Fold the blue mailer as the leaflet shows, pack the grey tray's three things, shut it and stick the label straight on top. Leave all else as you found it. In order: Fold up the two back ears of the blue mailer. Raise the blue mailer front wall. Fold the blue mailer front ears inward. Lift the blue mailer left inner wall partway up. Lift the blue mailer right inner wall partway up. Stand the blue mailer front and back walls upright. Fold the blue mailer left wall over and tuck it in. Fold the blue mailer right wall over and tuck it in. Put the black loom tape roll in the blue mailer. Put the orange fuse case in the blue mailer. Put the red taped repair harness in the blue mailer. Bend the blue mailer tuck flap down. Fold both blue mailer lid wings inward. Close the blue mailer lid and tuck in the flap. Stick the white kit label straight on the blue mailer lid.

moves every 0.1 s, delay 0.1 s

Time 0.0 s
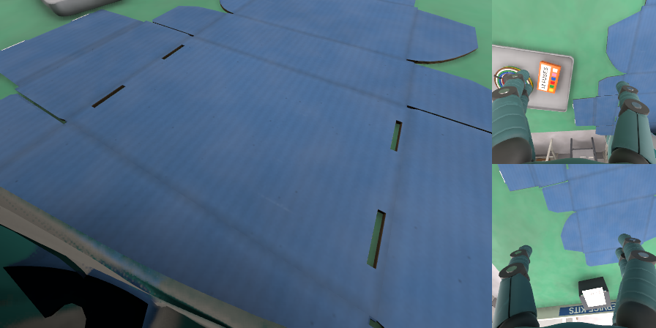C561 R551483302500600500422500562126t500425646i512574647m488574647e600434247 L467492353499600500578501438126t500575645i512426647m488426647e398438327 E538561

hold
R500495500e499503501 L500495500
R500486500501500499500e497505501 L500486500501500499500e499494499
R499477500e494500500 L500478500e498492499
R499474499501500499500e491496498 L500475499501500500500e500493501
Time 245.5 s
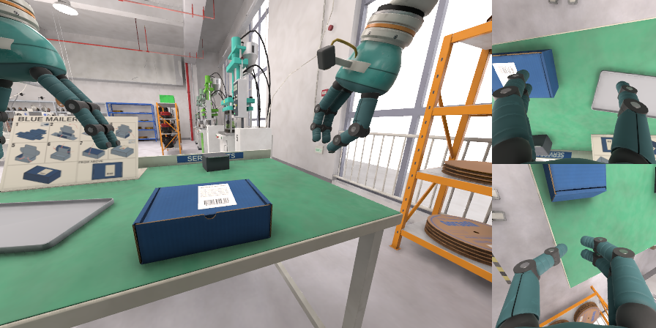C514 R539506327477591534486462592019t500481645i512518646m488518646e617442272 L428506309509600501402509484126t500575646i512426647m488426647e379462251 E491514

hold
hold
hold
hold
hold
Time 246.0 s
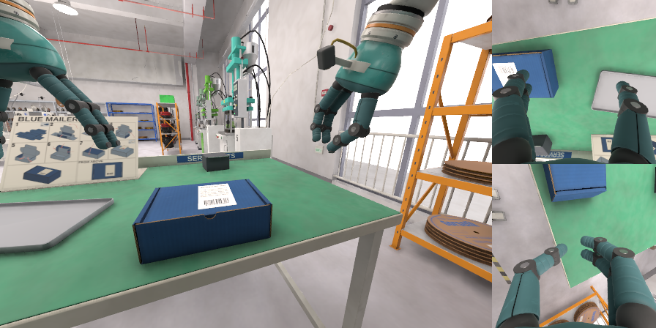C514 R539506327477591534486462592019t500481645i512518646m488518646e617442272 L428506309509600501402509484126t500575646i512426647m488426647e379462251 E491514

done
